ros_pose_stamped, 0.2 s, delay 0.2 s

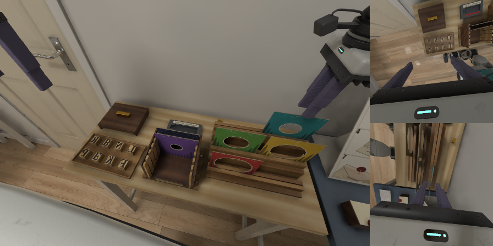R 522 -202 235, 2 0 -100, 100 7 2, 30. L 315 442 336, 0 0 -100, 0 -100 0, 128. Base. Camera 144 22 520, 62 19 -76, 29 -96 0
right_pose: {position: {x: 0.5216, y: -0.2021, z: 0.2349}, orientation: {x: 0.682, y: 0.732, z: 0.006, w: 0.006}}
right_gripper: {position: 0.0297}
left_pose: {position: {x: 0.3153, y: 0.4424, z: 0.3365}, orientation: {x: -1.000, y: 0.000, z: 0.000, w: 0.000}}
left_gripper: {position: 0.1280}
base: {forward: 0.0000, left: 0.0000, turn_left: 0.000}

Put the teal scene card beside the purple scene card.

right_pose: {position: {x: 0.5216, y: -0.2017, z: 0.2149}, orientation: {x: 0.682, y: 0.732, z: 0.006, w: 0.007}}
base: {forward: -0.0001, left: -0.0001, turn_left: 0.000}
